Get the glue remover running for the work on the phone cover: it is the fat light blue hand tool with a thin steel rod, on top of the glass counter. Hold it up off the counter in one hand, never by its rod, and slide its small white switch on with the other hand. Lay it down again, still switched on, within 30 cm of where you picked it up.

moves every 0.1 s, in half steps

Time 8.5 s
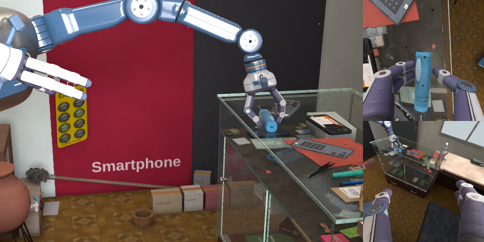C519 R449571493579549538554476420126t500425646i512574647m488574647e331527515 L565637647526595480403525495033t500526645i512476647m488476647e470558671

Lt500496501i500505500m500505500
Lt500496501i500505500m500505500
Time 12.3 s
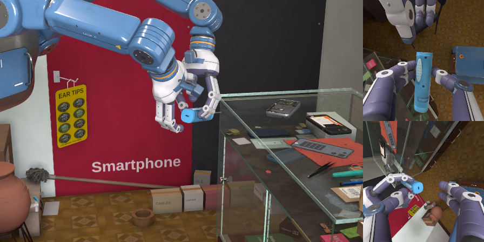C519 R502600553527576560451564440061t500460645i512538647m488538647e408545551 L509607573489590458410509543025t500522645i512480646m488480646e444530639

R485528538
R487536536500500500500
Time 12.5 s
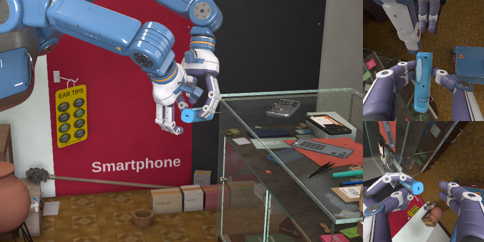C519 R502604557527576559452564440061t500460645i512538647m488538647e408543553 L509607573489590458410509543025t500522645i512480646m488480646e444530639

R489534524
R488526514
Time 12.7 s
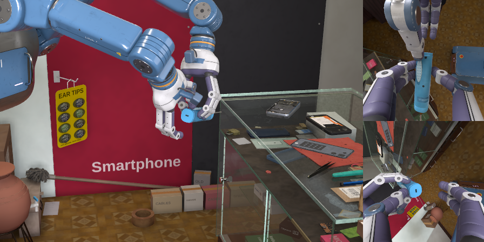C519 R502607559527576559452564440061t500460645i512538647m488538647e408543554 L509607573489590458410509543025t500522645i512480646m488480646e444530639

R488518508
R490514510
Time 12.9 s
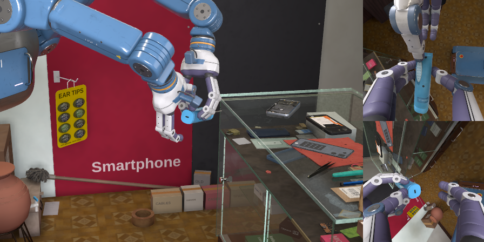C519 R502608559527576559452564440062t500459645i512538647m488538647e409543554 L509608573489590459410509543025t500522645i512480646m488480646e444530639

R492514514
R492516516
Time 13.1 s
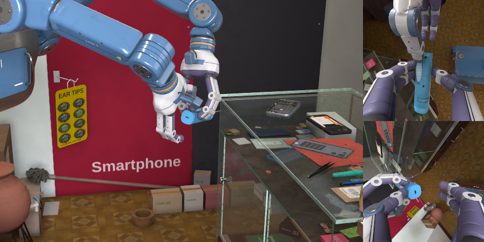C519 R503609560528575559452565441062t500459645i512538647m488538647e409544555 L509608573489590459410509543025t500522645i512480646m488480646e445530639

R492516516t500501501
R490514514
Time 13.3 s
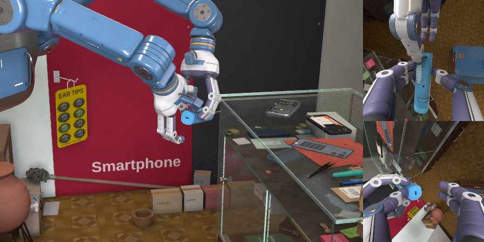C519 R503609560528575560452565441062t500459645i512538647m488538647e409544555 L509608573489591459410508543025t500522645i512480646m488480646e445531639

R488508512t500502501
R486496508
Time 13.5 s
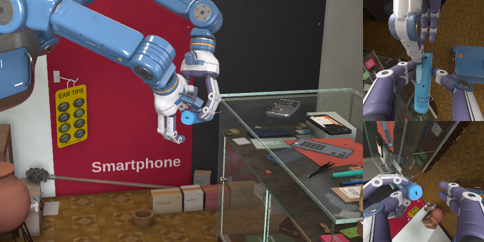C519 R503609560528575560452565441062t500460645i512538647m488538647e409544555 L509608573489591459410508543025t500522645i512480646m488480646e445531639

R484484502
R482472495t500501501
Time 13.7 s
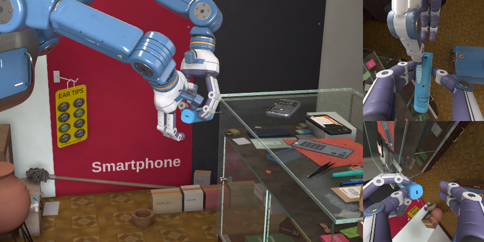C519 R503607560528576559452564440061t500460646i512538647m488538647e409544555 L509608573489590458410509543025t500522645i512480646m488480646e444530639

R478466485
R473466473t500499500 L494498502
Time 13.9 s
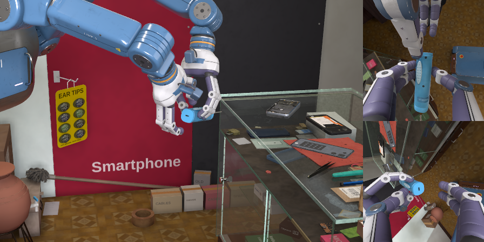C519 R502603557528576559452564440061t500461646i512538647m488538647e408542554 L509607573489590458410509543025t500522645i512480646m488480646e444530639

R471476475
R478492489
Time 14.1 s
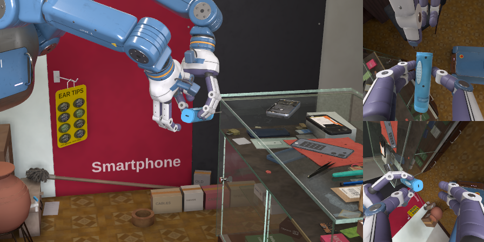C519 R501600554528576559452564440062t500460646i512538647m488538647e407541552 L509607573489590458410509543025t500522645i512480646m488480646e444530639

hold
R486506508
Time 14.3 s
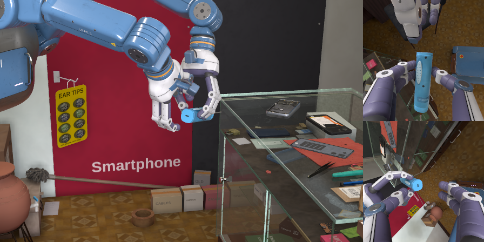C519 R501600554527576559452564440062t500460646i512538647m488538647e406541552 L509608573489590458410509543025t500522645i512480646m488480646e444530639

hold
R486504506502500502500
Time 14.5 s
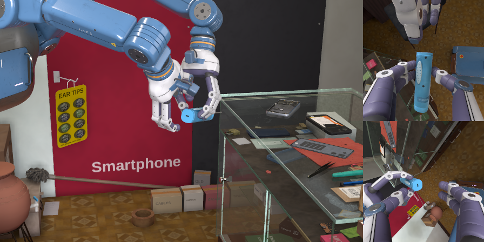C519 R501600554527576559452564440062t500460646i512538647m488538647e406541552 L509608573489590458410509543025t500522645i512480646m488480646e444530639

hold
hold
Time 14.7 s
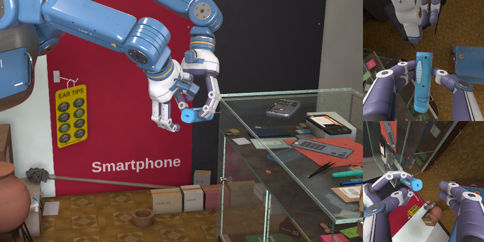C519 R501600554527576559452564440062t500460646i512538647m488538647e406541552 L509608573489590458410509543025t500522645i512480646m488480646e444530639

R484498500498498496500t500495500i500506500m500506500 L504498514500496498500
R480492491494494492500t500483500i500518500m500518500 L519500529502494498500
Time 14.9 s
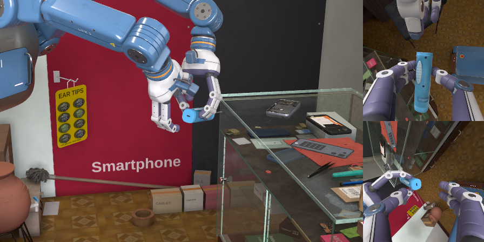C519 R500600553528576559453564439067t500457646i512541647m488541647e406541552 L511608574490590459410509542025t500522645i512480646m488480646e445530639

R475484481490490486500t500472500i500529500m500529500 L535504551504490496500
R473484473487488482500t500474501i500528500m500528500 L550508569504486496500
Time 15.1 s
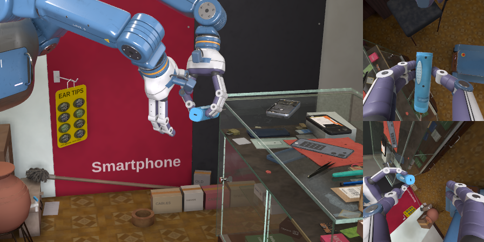C519 R498598550530577557459564435104t500439647i512560648m488560648e404538551 L515608580493591460408510539025t500522645i512480646m488480646e447530642

R471484471487488482500t500484500i500519499m500519499 L558512580506482494500
R469482469485488480500t500492499i500509499m500509499 L563514588508482492500
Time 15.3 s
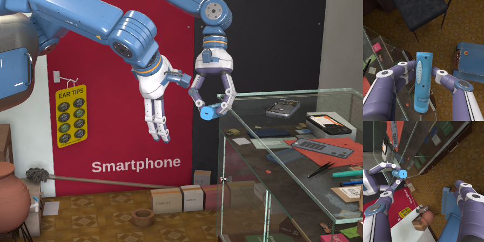C519 R496597547532577555466564431126t500429647i512572647m488572647e402535550 L522610588497592461406511533025t500522645i512480646m488480646e450531647

R467480469485488480500t500495498 L565514592508480492500
R465480467485488480500 L565512594508480492500
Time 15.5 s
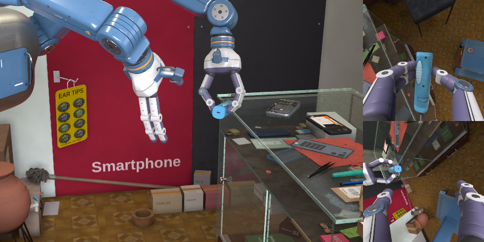C519 R493595543536577552474562426126t500426646i512574647m488574647e398531550 L529612597501593463404512527025t500522645i512480646m488480646e453532652

R465482469485488480500t500498499 L565512592508480492500
R465480469483488480500 L565514594508480492500
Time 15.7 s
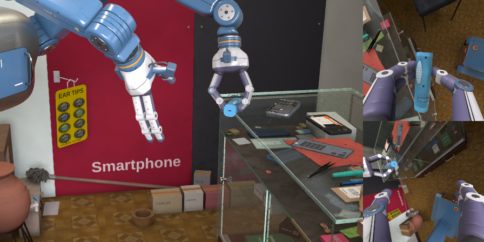C519 R491593539539577550481560422126t500425645i512574647m488574647e394527548 L536613606506594465403514521025t500522645i512480646m488480646e455534657

R465480469483486480500 L565516596508480492500
R465482469485486480500 L563514596508480490500
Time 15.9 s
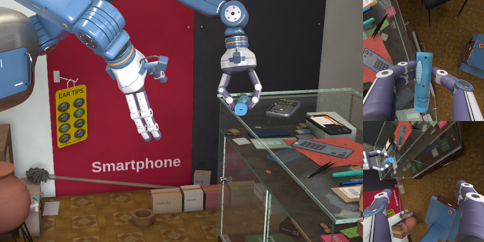C519 R488592536542577548487557419126t500425645i512574647m488574647e390524548 L542615614509594467402515516025t500522645i512480646m488480646e459536661

R465482469485488482500 L561514594510480490500
R467482469485490482500 L561514594510480490500
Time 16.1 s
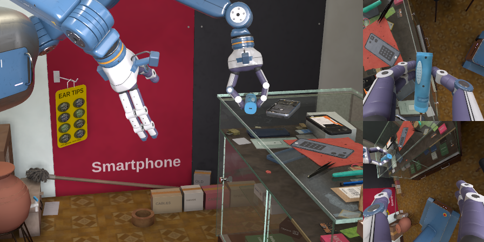C519 R485590532545577546496553415126t500425645i512574647m488574647e387522546 L550617625515595472402518509025t500522645i512480646m488480646e461539665

R471484475488490484500 L559516596510480490500
R477490483492492488500 L555520596508480490500
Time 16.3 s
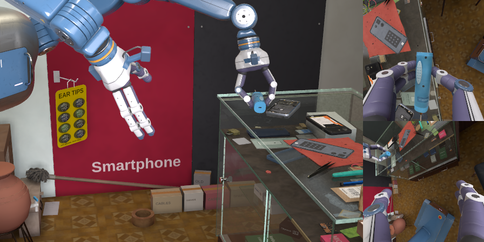C519 R482589530548576544502549413126t500425645i512574647m488574647e383519544 L557619635520595475402521503025t500522645i512480646m488480646e464544668

R488494492 L547536587508480492500
L536556575508482492500
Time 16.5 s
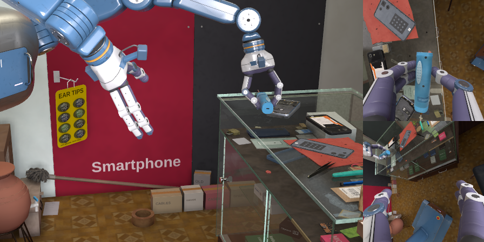C519 R482588529549575544504548413126t500425645i512574647m488574647e381519544 L563623643523595479403523497025t500522645i512480646m488480646e466549671

R496498500 L517566548506488494500
L501564524
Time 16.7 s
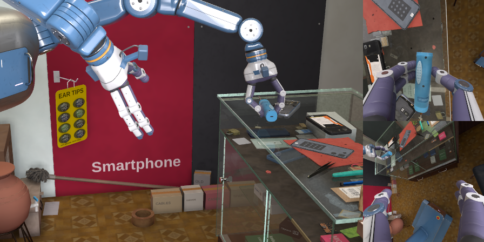C519 R482588529549576544504548413126t500425645i512574647m488574647e381519544 L566631647525595481403525494025t500522645i512480646m488480646e468554672

L490544508
L488528504
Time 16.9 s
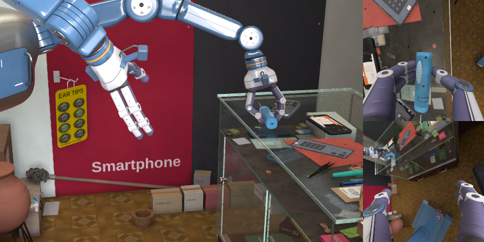C519 R482588528549576544504549413126t500425645i512574647m488574647e381519543 L566635647526595481403525494025t500522645i512480646m488480646e469557671

L486516504
L486510506
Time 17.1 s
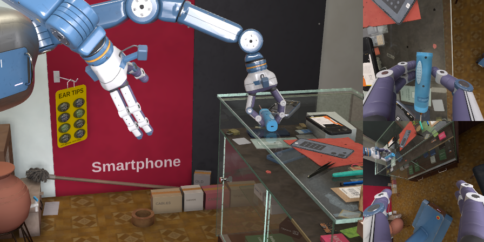C519 R482588528549576544504549413126t500425645i512574647m488574647e381519543 L566637647526595481403525494025t500522645i512480646m488480646e470558671

L486506506
hold
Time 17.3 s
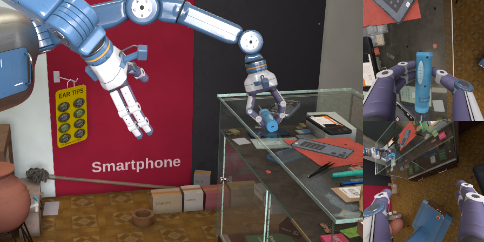C519 R482588528549576544504549413126t500425645i512574647m488574647e381519543 L566637647526595481404526494024t500522645i512480646m488480646e470558671

hold
hold
